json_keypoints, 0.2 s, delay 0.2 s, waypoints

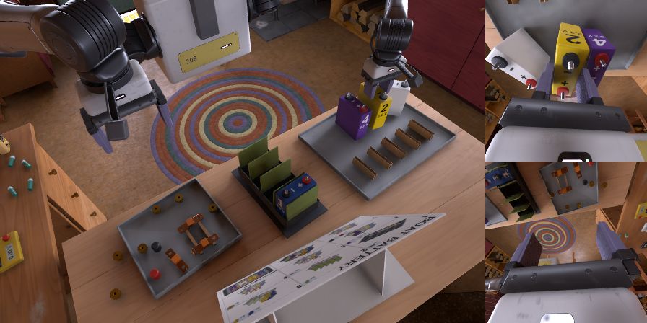R 525 -304 425, 0 0 -100, 0 -100 0, 94. L 471 345 150, -1 0 -100, -15 -99 0, 40. Base. Camera 954 -294 799, -57 23 -79, 48 87 -10
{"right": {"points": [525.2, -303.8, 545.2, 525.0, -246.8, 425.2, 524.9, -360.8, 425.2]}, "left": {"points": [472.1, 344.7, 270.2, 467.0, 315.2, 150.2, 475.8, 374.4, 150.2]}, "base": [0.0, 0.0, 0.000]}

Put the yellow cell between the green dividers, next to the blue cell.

{"right": {"points": [525.7, -303.4, 545.4, 525.6, -246.5, 425.3, 525.5, -360.5, 425.4]}, "left": {"points": [476.0, 327.2, 371.4, 474.6, 302.8, 251.3, 477.7, 352.6, 251.5]}, "base": [-0.6, 0.0, 0.000]}
